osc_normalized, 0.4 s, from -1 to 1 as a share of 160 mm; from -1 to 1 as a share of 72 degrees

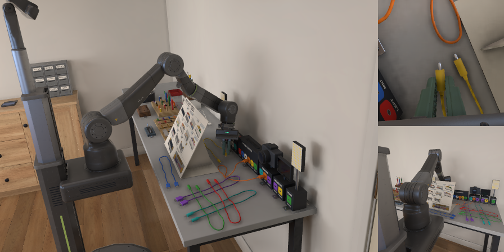R 663 -32 846, -17 -17 -97, -91 42 8, 11. Base. Camera 24 -1458 1619, 28 89 -37, 94 -33 -7

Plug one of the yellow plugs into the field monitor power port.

[0.033, -0.433, 0.364, -0.004, -0.013, 0.288, 1.00, 0.000, 0.000, 0.000]
